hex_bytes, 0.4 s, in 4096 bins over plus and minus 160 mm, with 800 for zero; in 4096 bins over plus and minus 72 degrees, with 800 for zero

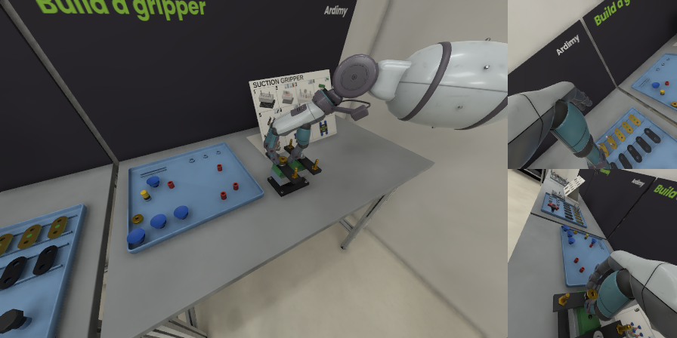R 91 314 405, -4 100 1, -99 -4 12, 21, tips 21 38 153, 34 79 154, 9 78 154. L -618 85 113, 0 100 0, 26 0 -97, 119, tips 21 14 152, 30 -130 154, 6 -130 154. Base. Head -15 42. Camera 442, 0 67 75, 100 0 0

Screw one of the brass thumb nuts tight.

8107FE7FC8057DEB3AF8A80386D7DD7F97C77F77F37CC7EA800800800800800800000800800800800800800800800800800800800800800
